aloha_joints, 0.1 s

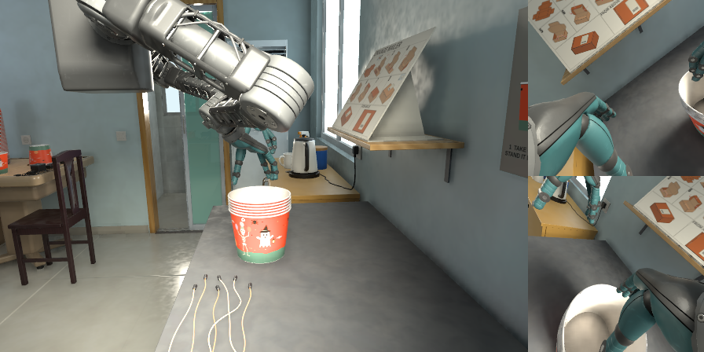R joints 57 28 -101 126 13 -87 89, 337 14 229, 1 0 -100, 97 25 1, 96, tips 15 -12 123, 21 105 124, 4 106 126, -12 107 122. L joints 41 78 -70 135 32 -52 55, 406 238 274, 0 0 -100, -95 30 0, 96, tips 15 12 123, 21 -104 125, 4 -106 125, -13 -107 122. Torso joints 555. Base. Camera 101 -958 453, 26 94 -21, 96 -27 -2
[0.712, 1.355, -1.228, 2.358, 0.553, -0.910, 0.963, 1.00, 0.015, 0.012, 0.123, 0.021, -0.104, 0.125, 0.004, -0.106, 0.125, -0.013, -0.107, 0.122, 0.990, 0.489, -1.760, 2.204, 0.229, -1.511, 1.560, 1.00, 0.015, -0.012, 0.123, 0.021, 0.105, 0.124, 0.004, 0.106, 0.126, -0.012, 0.107, 0.122, 0.555, 0.000, 0.000, 0.000]

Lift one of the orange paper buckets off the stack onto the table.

[0.712, 1.355, -1.227, 2.358, 0.554, -0.911, 0.966, 1.00, 0.015, 0.012, 0.123, 0.021, -0.106, 0.125, 0.004, -0.106, 0.125, -0.013, -0.106, 0.122, 0.985, 0.489, -1.762, 2.199, 0.226, -1.506, 1.563, 1.00, 0.015, -0.011, 0.123, 0.021, 0.105, 0.124, 0.004, 0.106, 0.126, -0.012, 0.107, 0.122, 0.554, 0.000, 0.000, 0.000]
